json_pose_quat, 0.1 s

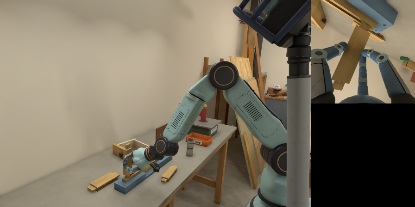R 566 201 130, 82 3 -57, -3 100 2, 23, tips 0 -48 146, 5 1 147, -4 1 147. Base. Camera -29 868 617, 54 -81 -21, -83 -56 3
{"arm": {"position": [0.566, 0.201, 0.130], "rotation": [0.461, -0.007, 0.887, 0.015], "gripper": 0.023, "thumb": [0.000, -0.048, 0.146], "index": [0.005, 0.001, 0.147], "middle": [-0.004, 0.001, 0.147]}, "base": [0.000, 0.000, 0.000]}

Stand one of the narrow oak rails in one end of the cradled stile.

{"arm": {"position": [0.566, 0.201, 0.125], "gripper": 0.042, "thumb": [0.000, -0.016, 0.137], "index": [-0.030, -0.018, 0.111], "middle": [0.032, -0.018, 0.110]}}
